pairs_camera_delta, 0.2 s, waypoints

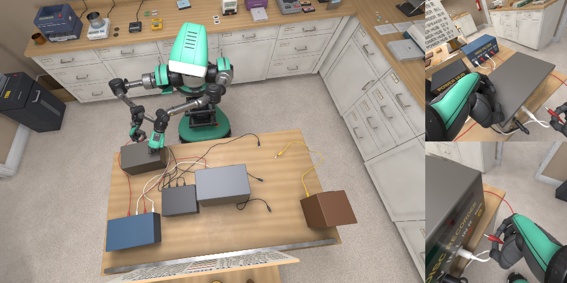R -451 -2 1224, 40 69 61, -92 33 22, 1, tips 18 35 106, 19 56 108, 6 46 62, -11 43 56, -23 42 51. L -336 29 1075, -29 34 89, 17 -90 40, 14, tips 17 -27 106, 18 -67 108, 6 -43 75, -10 -40 67, -21 -39 60. Base. Camera 1110, -5 -42 -90

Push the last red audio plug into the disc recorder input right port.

R: position x=+0 y=+0 z=+0 grip=-1 thumb thumb_x=+1 thumb_y=+10 thumb_z=-5 index index_x=+3 index_y=-11 index_z=-7 middle middle_x=+0 middle_y=+0 middle_z=+0 ring ring_x=+0 ring_y=+0 ring_z=+0 little little_x=+0 little_y=+0 little_z=+0 | L: position x=+0 y=+1 z=+2 rotation rx=+0.0 ry=-0.1 rz=+0.0 grip=+1 thumb thumb_x=+0 thumb_y=+0 thumb_z=+0 index index_x=+0 index_y=+0 index_z=+0 middle middle_x=+0 middle_y=+0 middle_z=+0 ring ring_x=+0 ring_y=+0 ring_z=+0 little little_x=+0 little_y=-1 little_z=+0 | base forward=+0 left=+0 turn_left=+0.0
